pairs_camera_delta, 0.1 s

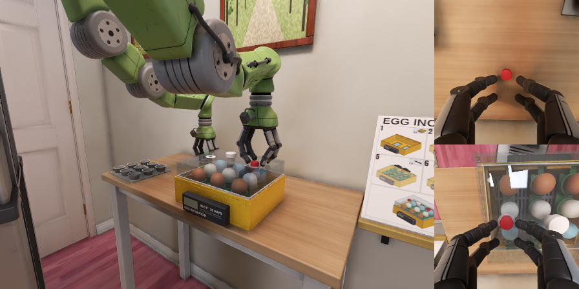R 117 41 627, 0 98 21, -79 -13 60, 30, tips 18 -23 147, 18 23 146, -18 21 146, -18 -21 146. L -51 61 999, 1 98 21, -79 -12 60, 31, tips 18 23 147, 18 -24 147, -18 -24 146, -18 23 146. Base. Camera 320, 0 -98 -21

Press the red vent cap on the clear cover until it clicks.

R: position x=+0 y=-9 z=-2 grip=+1 index index_x=+0 index_y=+0 index_z=+0 middle middle_x=+0 middle_y=+1 middle_z=+0 ring ring_x=+0 ring_y=-1 ring_z=+0 | L: position x=+0 y=+0 z=+0 grip=-1 thumb thumb_x=+0 thumb_y=+0 thumb_z=+0 index index_x=+0 index_y=+0 index_z=+0 middle middle_x=+0 middle_y=+0 middle_z=+0 ring ring_x=+0 ring_y=+0 ring_z=+0 | base forward=+0 left=+0 turn_left=+0.0
